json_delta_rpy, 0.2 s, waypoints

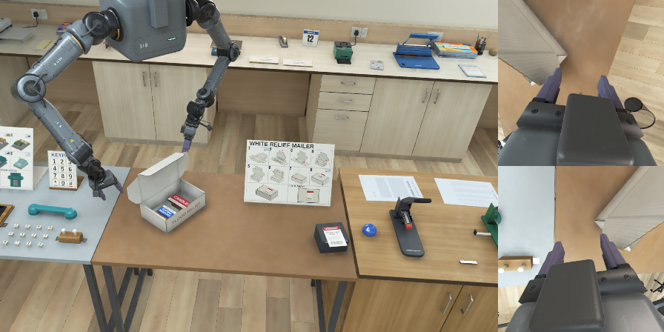R 215 -354 180, -8 37 -93, 40 86 31, 70. L 121 84 180, 8 -37 -93, -72 62 -31, 70. Base. Camera 1693 -891 1442, -60 53 -59, 64 77 4

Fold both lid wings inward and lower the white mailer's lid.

{"right": {"position": {"x": 5.5, "y": 6.0, "z": 1.5}, "rotation": {"roll": 0.0, "pitch": 0.0, "yaw": -0.5}}, "left": {"position": {"x": 8.5, "y": 2.0, "z": 1.0}, "rotation": {"roll": 0.0, "pitch": 0.0, "yaw": -0.5}}}
